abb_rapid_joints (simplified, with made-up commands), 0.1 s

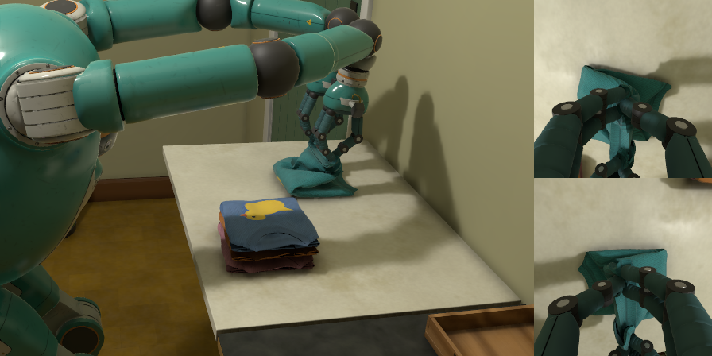R joints 127 30 -87 50 -70 94 46, 605 -21 873, -15 0 -99, -99 -1 15, 0, tips 0 -7 143, 12 6 144, -12 6 144. L joints 122 41 -80 60 -76 97 48, 603 86 872, -15 0 -99, 99 2 -15, 0, tips 0 5 142, 12 -5 145, -12 -7 144. Torso joints 355. Base. Camera 135 -1285 1418, 24 88 -41, 97 -23 6
T_ROB_R: MoveAbsJ [126.7,29.9,-86.9,49.6,-70.2,94.3,46.1], v10, fine, tool0;
T_ROB_R: g_MoveTo 0.0;
T_ROB_R: Set_thumb [0.0,-6.9,142.9];
T_ROB_R: Set_index [11.5,5.7,144.1];
T_ROB_R: Set_middle [-11.5,6.0,144.5];
T_ROB_L: MoveAbsJ [121.6,40.5,-79.6,60.4,-76.1,97.0,47.9], v10, fine, tool0;
T_ROB_L: g_MoveTo 0.0;
T_ROB_L: Set_thumb [0.0,5.1,142.5];
T_ROB_L: Set_index [11.5,-5.4,144.7];
T_ROB_L: Set_middle [-11.5,-7.1,144.4];
Set_torso [354.6];
Set_base [0.0,0.0,0.0];

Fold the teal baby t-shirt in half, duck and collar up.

T_ROB_R: MoveAbsJ [127.4,32.2,-86.4,54.1,-70.0,93.8,48.6], v200, fine, tool0;
T_ROB_R: Set_thumb [0.0,12.9,131.1];
T_ROB_R: Set_index [11.5,-9.2,136.6];
T_ROB_R: Set_middle [-11.5,-9.6,136.9];
T_ROB_L: MoveAbsJ [122.2,41.7,-79.2,62.9,-75.6,97.5,49.6], v100, fine, tool0;
T_ROB_L: Set_thumb [0.0,-13.9,130.5];
T_ROB_L: Set_index [11.5,10.3,136.7];
T_ROB_L: Set_middle [-11.5,9.6,136.4];
Set_base [-0.1,0.1,0.0];
